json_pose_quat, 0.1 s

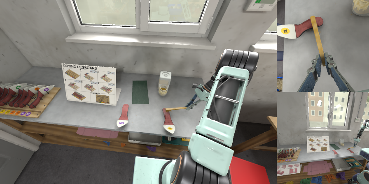R 503 -179 56, -18 38 -91, 98 14 -13, 13. Base. Head 6 49. Camera -2 143 761, 66 7 -75, 10 -99 0
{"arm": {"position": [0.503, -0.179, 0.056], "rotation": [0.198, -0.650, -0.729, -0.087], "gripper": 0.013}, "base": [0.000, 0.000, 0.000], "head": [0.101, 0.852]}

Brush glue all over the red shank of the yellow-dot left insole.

{"arm": {"position": [0.462, -0.195, 0.058], "rotation": [0.134, -0.630, -0.746, -0.166], "gripper": 0.009}, "head": [0.098, 0.850]}
